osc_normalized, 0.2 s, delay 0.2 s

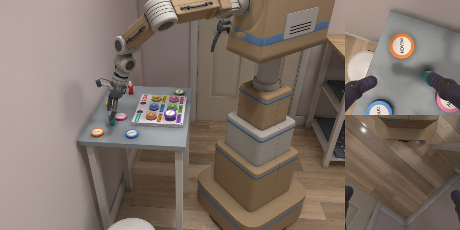R 360 -22 938, -2 0 -100, 0 100 0, 126, tips 0 -74 146, 0 74 147. L 173 740 871, 10 35 -93, 96 -29 -1, 65, tips 0 40 141, 0 -41 142. Base. Camera -885 1088 1559, 71 -44 -54, -54 -84 -2

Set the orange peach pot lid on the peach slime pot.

[0.002, 0.002, -0.001, 0.000, 0.000, 0.000, -1.00, 0.000, 0.000, 0.000, 0.000, 0.000, 0.000, 0.030, 0.087, -0.153, 0.069, -0.019, -0.011, -0.02, 0.000, 0.000, 0.000, 0.000, 0.000, 0.000, 0.000, 0.000, 0.000]
